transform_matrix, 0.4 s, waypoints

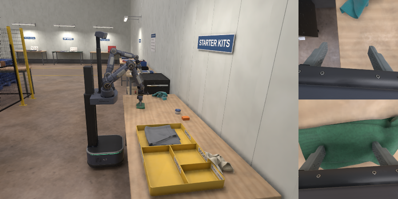R 455 -139 840, 0 0 -100, -16 -99 0, 98. L 520 325 1164, 37 -5 -93, -14 -99 0, 84. Base. Camera 209 -2293 1594, 15 94 -30, 99 -15 2
right matrix: 0.988 -0.155 0.000 0.455 -0.155 -0.988 -0.001 -0.139 0.000 0.001 -1.000 0.840; gripper: 0.098
left matrix: 0.918 -0.137 0.371 0.520 -0.128 -0.991 -0.049 0.325 0.375 -0.002 -0.927 1.164; gripper: 0.084
base: 0.000 0.000 0.000

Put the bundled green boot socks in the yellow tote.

right matrix: 0.988 -0.155 -0.003 0.455 -0.154 -0.988 0.003 -0.139 -0.003 -0.003 -1.000 0.838; gripper: 0.095
left matrix: 0.918 -0.137 0.371 0.520 -0.127 -0.991 -0.049 0.324 0.374 -0.002 -0.927 1.164
